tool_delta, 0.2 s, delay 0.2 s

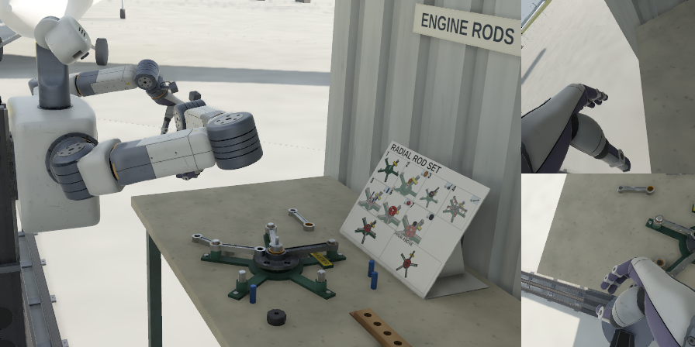R -208 581 1750, -68 62 40, 73 60 33, 26, tips 15 26 124, 24 67 126, 6 67 125, -10 41 65, -22 38 59. L -249 595 2163, 0 100 0, -68 0 -74, 96, tips 15 12 123, 21 -106 124, 4 -106 125, -13 -107 122, -28 -104 102. Base. Camera 796, 1 32 95, 100 -3 0

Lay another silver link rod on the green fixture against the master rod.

R479546475471451455499t500500500i500501500m500500500r500500499l501500501 L500500500 B500500500
